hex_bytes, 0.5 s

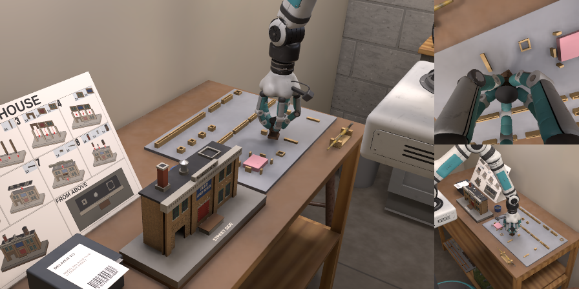R 183 622 1225, -1 100 1, -96 -1 27, 26, tips 0 -20 146, 19 -6 146, 12 17 146, -13 17 146, -20 -7 146. Base. Camera 690, 2 49 87, 100 -4 0

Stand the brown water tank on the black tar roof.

83080B79D800800800EEB800800800800800800800800800800800800800800800800800800
